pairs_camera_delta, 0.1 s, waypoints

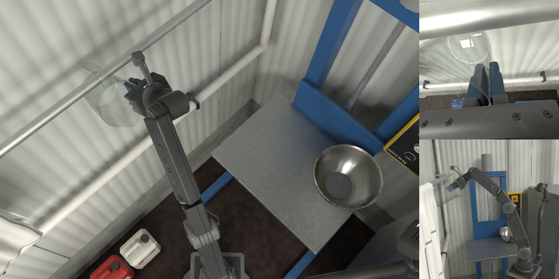R -195 -134 974, -64 -32 70, 67 -67 31, 6. Camera 2316, -1 -41 -91

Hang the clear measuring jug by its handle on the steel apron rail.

position x=+0 y=+0 z=-1 rotation rx=+0.0 ry=-0.2 rz=+0.1 grip=+23
